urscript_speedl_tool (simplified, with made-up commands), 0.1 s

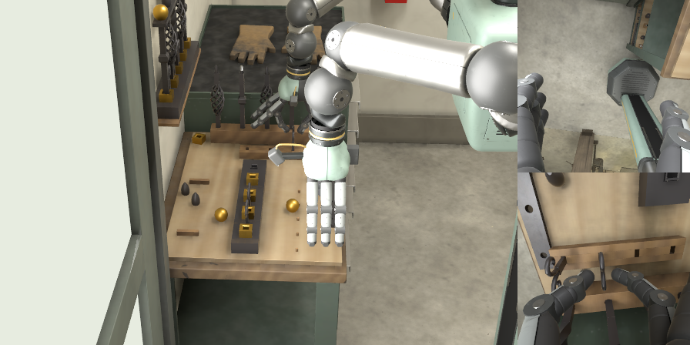R 80 1065 1957, -7 100 0, -100 -7 6, 19, tips 0 -20 145, 23 100 132, 0 16 147, -23 102 129. L 107 842 1238, 0 100 0, 3 0 100, 126, tips 0 76 145, 23 -74 147, 0 -74 147, -23 -74 147. Base. Camera 2025, 0 52 85, 100 1 0

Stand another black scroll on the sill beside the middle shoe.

right: speedl(in_tool([0.002, -0.008, 0.078, 0.00, 0.00, 0.00]), a=5)
right: rq_move(239)
right: set_thumb([0.000, 0.017, 0.001])
right: set_index([0.000, 0.000, 0.000])
right: set_middle([0.000, -0.022, 0.000])
right: set_ring([0.000, 0.000, 0.000])
left: speedl(in_tool([0.000, 0.000, 0.000, 0.00, 0.00, 0.00]), a=5)
left: rq_move(0)
left: set_thumb([0.000, 0.000, 0.000])
left: set_index([0.000, 0.000, 0.000])
left: set_middle([0.000, 0.000, 0.000])
left: set_ring([0.000, 0.000, 0.000])
set_base([0.000, 0.000, 0.00])
